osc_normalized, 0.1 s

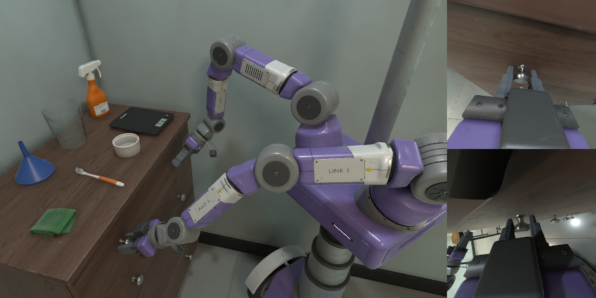R 334 -551 59, 74 -6 -67, -57 -57 -59, 34. L 616 -268 59, 60 -60 -53, -71 -71 0, 34. Camera 638 353 792, -41 -71 -58, -86 50 -1

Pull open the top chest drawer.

[-0.025, 0.025, 0.000, 0.000, 0.000, 0.000, 1.00, -0.022, 0.024, -0.003, 0.000, 0.000, 0.000, 1.00]
